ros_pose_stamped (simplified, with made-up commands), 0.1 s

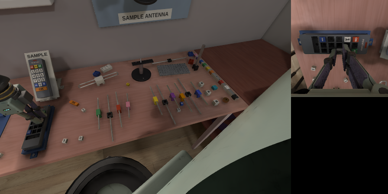R 670 164 60, 0 0 -100, 94 -35 0, 15. Base. Camera 217 -44 495, 51 -37 -78, -58 -81 0
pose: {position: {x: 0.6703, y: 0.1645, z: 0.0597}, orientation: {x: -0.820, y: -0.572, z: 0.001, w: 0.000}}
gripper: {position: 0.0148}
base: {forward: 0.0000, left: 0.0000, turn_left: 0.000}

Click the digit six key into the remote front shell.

pose: {position: {x: 0.6703, y: 0.1645, z: 0.0527}, orientation: {x: -0.820, y: -0.572, z: 0.000, w: 0.001}}
gripper: {position: 0.0083}
